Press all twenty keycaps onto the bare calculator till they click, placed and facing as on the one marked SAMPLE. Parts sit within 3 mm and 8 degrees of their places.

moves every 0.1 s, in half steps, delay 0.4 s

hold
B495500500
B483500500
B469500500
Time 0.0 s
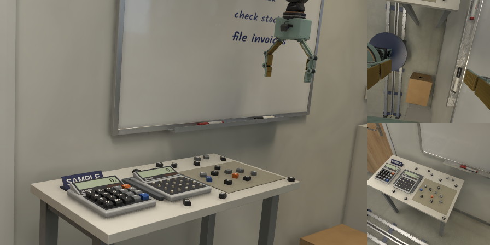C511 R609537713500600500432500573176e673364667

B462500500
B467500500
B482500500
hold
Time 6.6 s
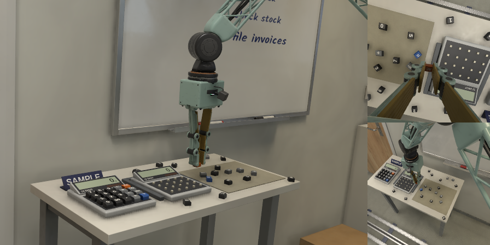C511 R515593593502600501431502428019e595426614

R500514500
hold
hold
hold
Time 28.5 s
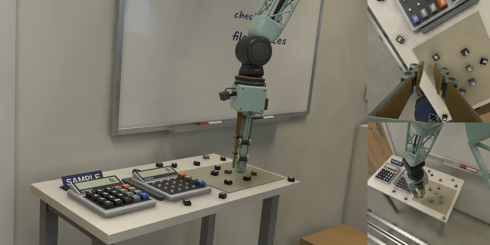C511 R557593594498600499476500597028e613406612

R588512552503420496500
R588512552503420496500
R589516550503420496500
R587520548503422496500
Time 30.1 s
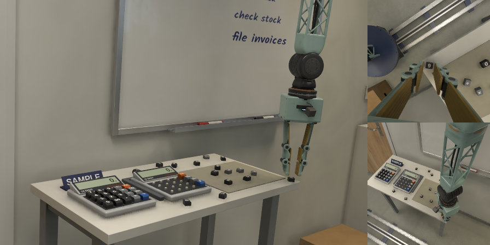C511 R601601619500600500400500495028e616400623

hold
R500498500
hold
hold
hold
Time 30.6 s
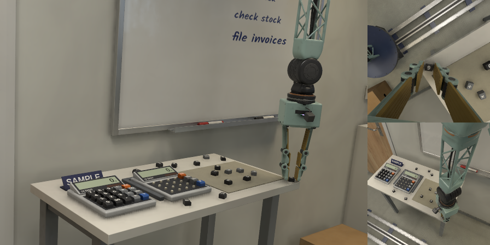C511 R601606619500600500400500496028e613404621

R500500500500500500472
hold
hold
hold
hold
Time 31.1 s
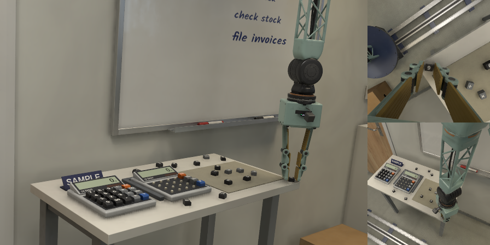C511 R601606619500600500400500496028e613404621

hold
R500486500
R500458500
R485444493500510500500
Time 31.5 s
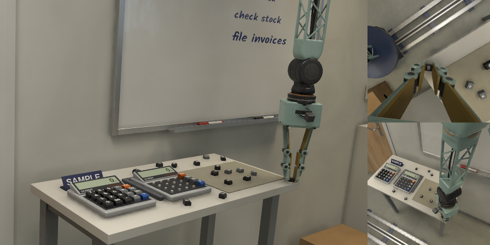C511 R601606619500600500400500496019e613404621

R456456484500530500500
R424476471500550498500
R403486463500566498500
R391488459500574500500
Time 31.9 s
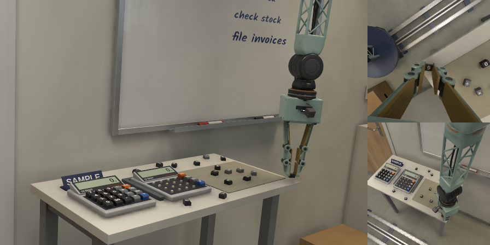C511 R600599618499600500400499498019e619398623

R387492458500576502500
R388494456499576504500
R388496456499578506500
R387498458499576506500
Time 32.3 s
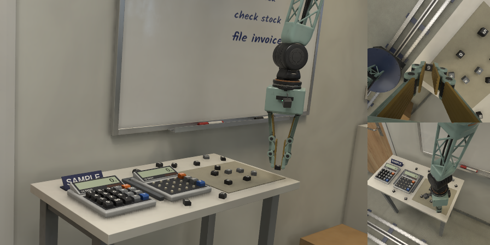C511 R581594611502600501409501541019e618399621

R387498458499576506500
R388500456499576504500
R388500456499576504500
R388502456499576506500
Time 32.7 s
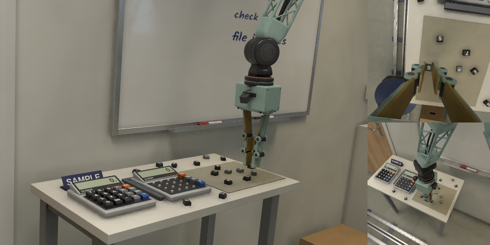C511 R558593603502600501444500583019e612405617

R387504458499578506500
R387506458499578506500
R387508458499576506500
R391506459499574506500
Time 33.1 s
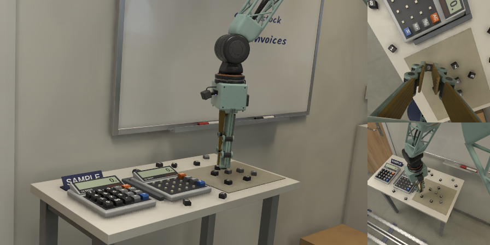C511 R535593594503600501496499600019e603416613

R401504463499568506500
R420510470499554506500
R445520478499538506500
R468528488497522506500
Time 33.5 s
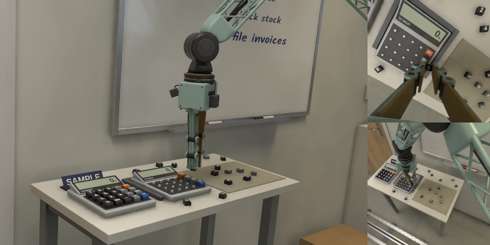C511 R512593585503600501549498587019e594430609

R487526496
R496516499
hold
R502502502
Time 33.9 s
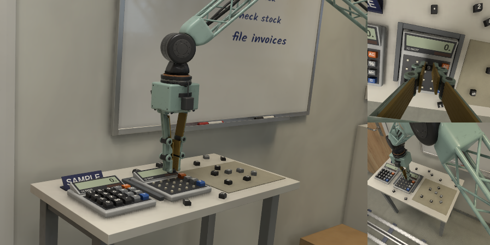C511 R499596580502600501573498568019e588441607

hold
hold
R500504500
R500506500
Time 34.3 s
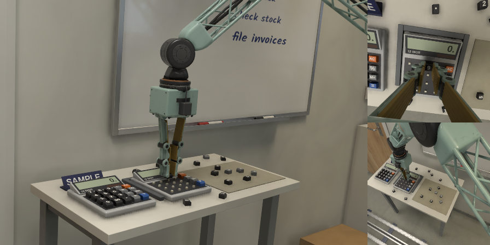C511 R499598580500600499574500568019e588441607

R500512502
R500516502
R500514500
hold
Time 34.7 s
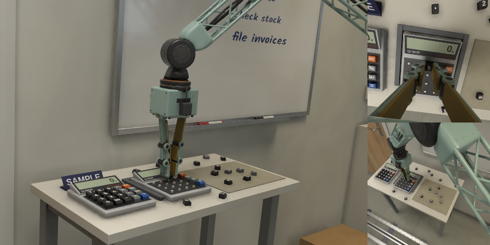C511 R499599580500600499573500568019e587442607

hold
R500502500500500500510
R500502500500502500509
hold
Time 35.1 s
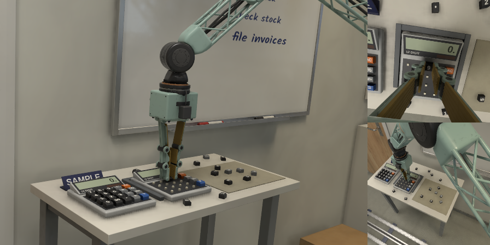C511 R499601580500600500573500568019e587443607

R500500500500500500500
R500482500
R500454500
R505444515500492500500
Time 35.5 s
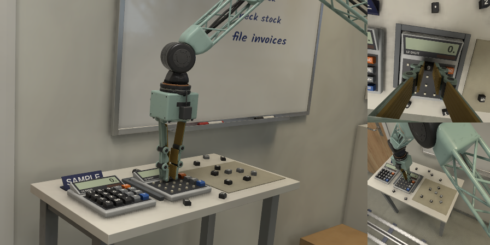C511 R499601581500600500574500567028e587443607

R515456543500478498500
R526482573500462498500
R534494597500450498500
R538500606500444500500
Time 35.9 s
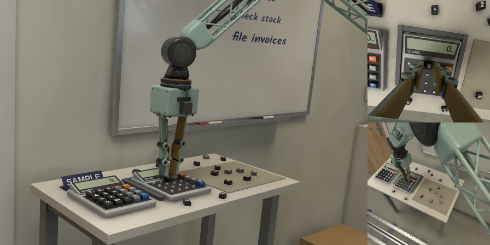C511 R499594581499600500572501569028e589438608

R538506610500442498500
R540510610500442498500
R540512610502442498500
R540514610502442498500
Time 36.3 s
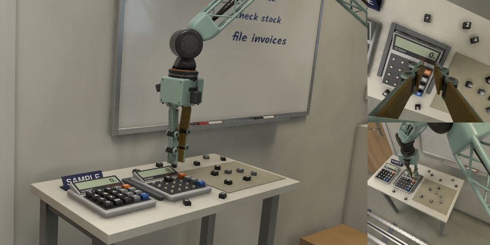C511 R505592599499600500546501589028e592429619

R538518608502442498500
R536522606504444499500
R536524598504450499500
R529524576503460496500
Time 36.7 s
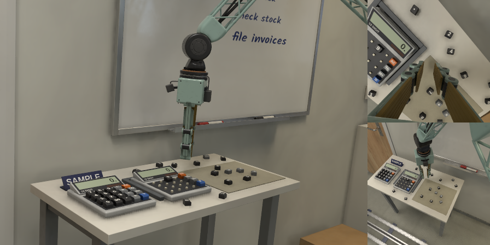C511 R514594622499600499505501600028e594423633

R519524554503472496500
R511518530504484499500
R504510511
R500502502502498500500
